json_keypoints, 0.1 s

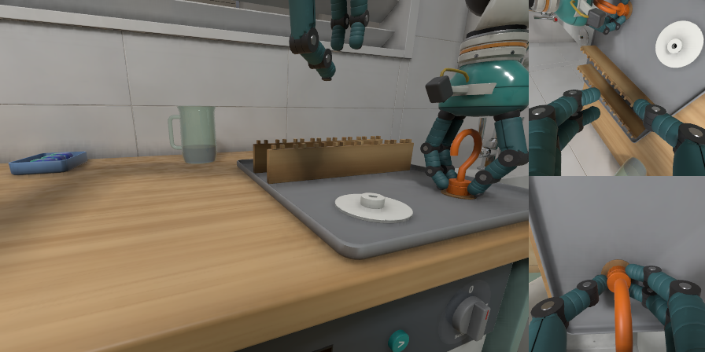R 510 -271 914, 1 0 -100, 94 33 1, 17, tips 0 -17 145, 12 17 147, -12 16 146. L 491 -81 1072, 55 -41 -73, -52 51 -68, 36, tips 0 27 146, 12 -26 147, -12 -26 146. Base. Head 0 14. Camera 194 0 1002, 97 0 -25, 0 -100 0
{"right": {"points": [509.4, -270.5, 1034.3, 493.1, -276.8, 914.2, 527.6, -264.7, 914.4], "thumb": [0.0, -17.1, 145.4], "index": [11.5, 17.1, 146.8], "middle": [-11.5, 15.9, 146.3]}, "left": {"points": [424.5, -31.5, 1159.3, 476.2, -66.6, 1053.2, 504.9, -95.2, 1091.2], "thumb": [0.0, 26.9, 145.8], "index": [11.5, -25.6, 146.7], "middle": [-11.5, -25.8, 146.4]}, "base": [0.0, 0.0, 0.000], "head": [-0.001, 0.250]}

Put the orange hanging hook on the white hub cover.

{"right": {"points": [509.7, -270.2, 1034.3, 500.5, -274.1, 914.3, 520.8, -266.9, 914.4], "thumb": [0.0, -5.4, 140.7], "index": [11.5, 6.8, 143.4], "middle": [-11.5, 8.2, 143.7]}, "left": {"points": [424.6, -31.4, 1159.3, 476.3, -66.5, 1053.1, 505.0, -95.1, 1091.1], "thumb": [0.0, 27.0, 145.7], "index": [11.5, -26.0, 146.6], "middle": [-11.5, -25.9, 146.3]}, "base": [0.0, 0.3, 0.000]}
